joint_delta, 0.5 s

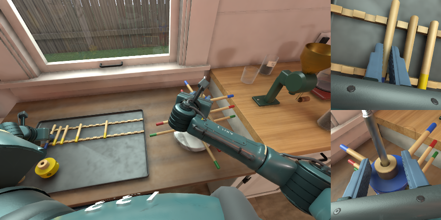R joints 56 -1 -79 85 -15 -90 -97, 569 61 246, 93 -12 -35, -13 -99 0, 46. L joints 61 90 -121 76 -126 3 62, 299 686 23, 45 27 -85, 51 -86 0, 11. Torso joints 489. Base. Head 21 45. Camera 105 29 619, 66 25 -71, 36 -93 0

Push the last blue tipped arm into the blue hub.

R506582492580541617460500 L465593637625654582261489 B500500500 E499500
